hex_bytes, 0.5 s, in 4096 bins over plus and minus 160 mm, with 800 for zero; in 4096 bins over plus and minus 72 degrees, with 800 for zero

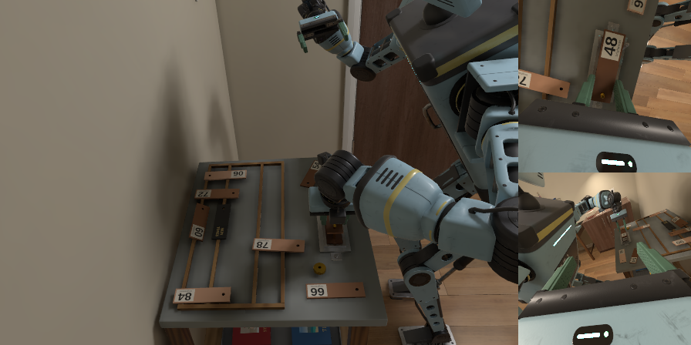R 152 483 1199, 9 15 -98, -98 19 -6, 110. L 111 691 681, 3 93 37, 100 -1 -5, 35. Base. Camera 754, -5 62 78, 100 9 0

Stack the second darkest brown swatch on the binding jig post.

8008008008008008000007C380589D8037F5801C4E800800800
